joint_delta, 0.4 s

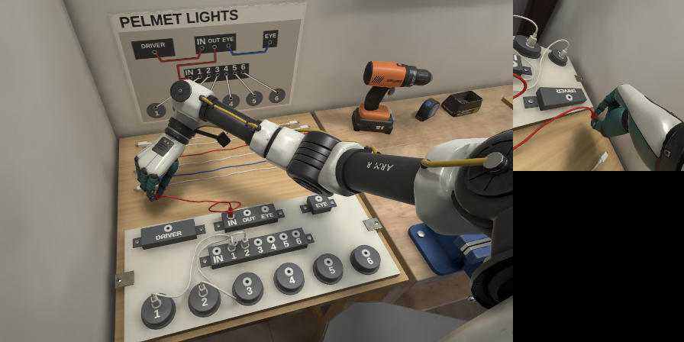R joints 32 37 63 86 -88 -83, 519 -372 79, 20 26 -94, 33 89 32, 0, tips 14 36 124, 16 59 125, 7 44 67, -10 41 60, -21 40 54. Torso joints 455. Base. Camera 222 30 677, 11 -66 -74, -98 -21 4

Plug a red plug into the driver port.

R486503527519493694499t501506498i501494498m500500500r500500500l500500500 B500500500
